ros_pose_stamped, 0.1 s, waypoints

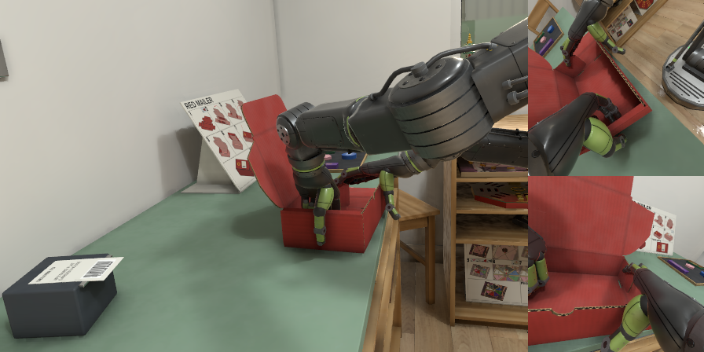R 471 -141 801, 41 26 -88, 84 -48 25, 96, tips 15 -37 105, 21 129 107, 4 130 108, -13 131 105, -31 124 85. L 512 45 804, 2 30 -95, 8 95 30, 29, tips 15 -25 124, 23 -71 125, 6 -67 124, -10 -43 60, -22 -40 55. Base. Camera 327 803 1132, 35 -90 -25, -94 -34 -10
right_pose: {position: {x: 0.4705, y: -0.1415, z: 0.8011}, orientation: {x: -0.825, y: -0.508, z: -0.250, w: 0.004}}
right_gripper: {position: 0.0960}
right_thumb: {thumb_x: 0.0150, thumb_y: -0.0372, thumb_z: 0.1047}
right_index: {index_x: 0.0210, index_y: 0.1294, index_z: 0.1072}
right_middle: {middle_x: 0.0038, middle_y: 0.1304, middle_z: 0.1079}
right_ring: {ring_x: -0.0130, ring_y: 0.1312, ring_z: 0.1050}
right_little: {little_x: -0.0305, little_y: 0.1241, little_z: 0.0846}
left_pose: {position: {x: 0.5121, y: 0.0450, z: 0.8042}, orientation: {x: 0.041, y: 0.988, z: 0.151, w: 0.003}}
left_gripper: {position: 0.0289}
left_thumb: {thumb_x: 0.0154, thumb_y: -0.0251, thumb_z: 0.1235}
left_index: {index_x: 0.0231, index_y: -0.0706, index_z: 0.1246}
left_middle: {middle_x: 0.0056, middle_y: -0.0673, middle_z: 0.1239}
left_ring: {ring_x: -0.0101, ring_y: -0.0428, ring_z: 0.0605}
left_little: {little_x: -0.0219, little_y: -0.0403, little_z: 0.0547}
base: {forward: 0.0000, left: 0.0000, turn_left: 0.000}

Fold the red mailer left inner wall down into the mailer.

right_pose: {position: {x: 0.4695, y: -0.1400, z: 0.7961}, orientation: {x: -0.827, y: -0.504, z: -0.247, w: 0.019}}
right_thumb: {thumb_x: 0.0152, thumb_y: -0.0372, thumb_z: 0.1048}
right_index: {index_x: 0.0100, index_y: 0.1384, index_z: 0.0977}
right_middle: {middle_x: 0.0137, middle_y: 0.1053, middle_z: 0.1169}
right_ring: {ring_x: -0.0129, ring_y: 0.1313, ring_z: 0.1049}
right_little: {little_x: -0.0306, little_y: 0.1247, little_z: 0.0841}
left_pose: {position: {x: 0.5116, y: 0.0476, z: 0.8027}, orientation: {x: 0.038, y: 0.988, z: 0.149, w: 0.002}}
left_gripper: {position: 0.0307}
left_thumb: {thumb_x: 0.0161, thumb_y: -0.0248, thumb_z: 0.1230}
left_index: {index_x: 0.0241, index_y: -0.0686, index_z: 0.1256}
left_middle: {middle_x: 0.0066, middle_y: -0.0683, middle_z: 0.1250}
left_ring: {ring_x: -0.0101, ring_y: -0.0388, ring_z: 0.0694}
left_little: {little_x: -0.0219, little_y: -0.0403, little_z: 0.0576}
base: {forward: -0.0004, left: 0.0001, turn_left: 0.000}
